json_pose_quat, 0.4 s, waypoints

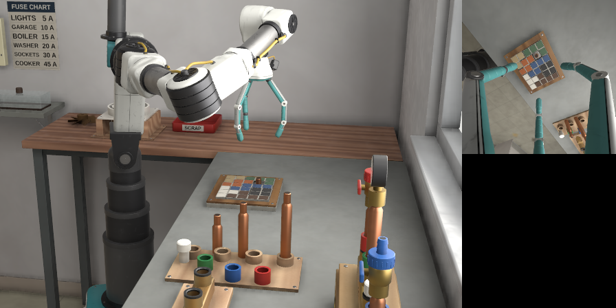R 343 -309 178, -1 0 -100, 18 -98 0, 107, tips 0 -60 200, 52 30 199, -52 30 200. Base. Camera -22 -1926 645, 17 94 -30, 98 -18 0
{"arm": {"position": [0.343, -0.309, 0.178], "rotation": [0.001, 0.996, 0.092, -0.003], "gripper": 0.107, "thumb": [0.000, -0.060, 0.200], "index": [0.052, 0.030, 0.199], "middle": [-0.052, 0.030, 0.200]}, "base": [0.000, 0.000, 0.000]}

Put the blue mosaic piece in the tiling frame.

{"done": true}
